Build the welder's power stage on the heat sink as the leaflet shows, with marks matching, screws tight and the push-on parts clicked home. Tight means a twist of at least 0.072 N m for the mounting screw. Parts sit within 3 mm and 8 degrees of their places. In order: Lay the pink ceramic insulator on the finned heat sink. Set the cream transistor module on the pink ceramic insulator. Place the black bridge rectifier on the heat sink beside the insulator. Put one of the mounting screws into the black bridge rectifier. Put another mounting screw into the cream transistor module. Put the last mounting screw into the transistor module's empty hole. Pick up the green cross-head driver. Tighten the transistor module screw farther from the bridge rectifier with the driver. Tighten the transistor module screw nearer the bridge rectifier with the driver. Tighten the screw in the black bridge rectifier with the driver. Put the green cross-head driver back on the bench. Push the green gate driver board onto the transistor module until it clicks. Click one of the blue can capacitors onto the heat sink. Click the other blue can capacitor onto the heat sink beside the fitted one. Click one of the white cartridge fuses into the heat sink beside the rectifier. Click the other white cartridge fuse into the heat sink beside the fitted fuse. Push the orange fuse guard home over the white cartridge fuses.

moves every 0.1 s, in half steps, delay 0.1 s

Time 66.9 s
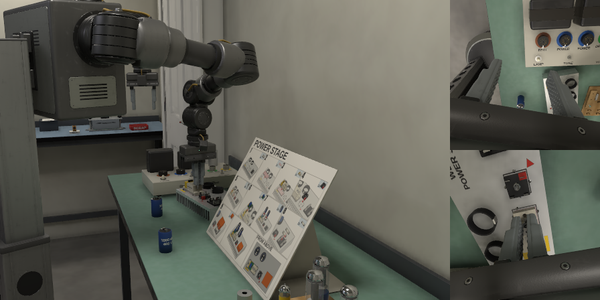C511 R478604624501600500412500452008e511507580 L427549679500600500600500508060e376458705

R501506499
R500508500
R500510500
R500512500
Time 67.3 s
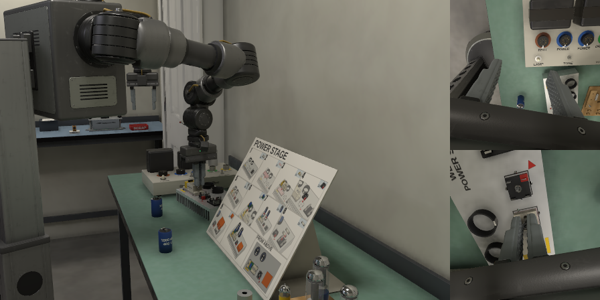C511 R479605623500600500413500451008e510508580 L427549679500600500600500508060e376458705

R499516499
R499518499
R499516499
R500510500
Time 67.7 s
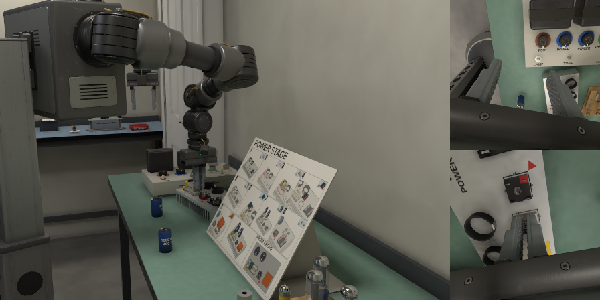C511 R479609623500600500413500451008e510511580 L427549679500600500600500508060e376458705

hold
hold
hold
R500500500500500500510
R500500500500500500509
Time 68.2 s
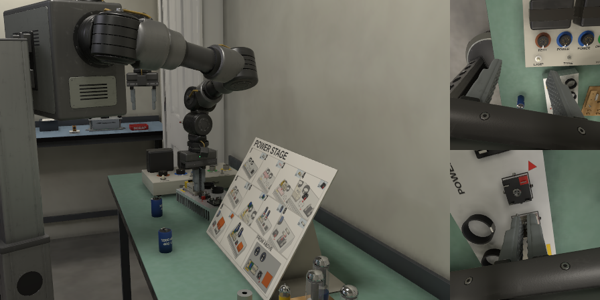C511 R479609623500600500413500451008e510511580 L427549679500600500600500508060e376458705

hold
hold
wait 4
R501478499500500500517
R507456499
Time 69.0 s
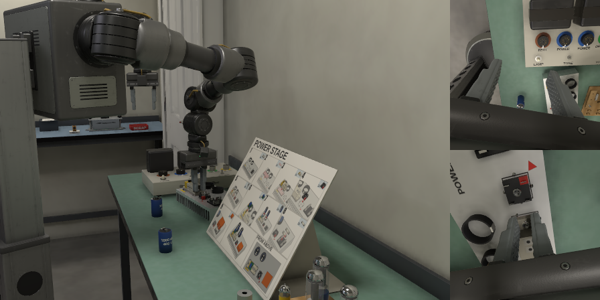C511 R479609623500600500413500451017e510510580 L427549679500600500600500508060e376458705

R527442500
R548448497
R580466496e531464469
R601488495e532474463
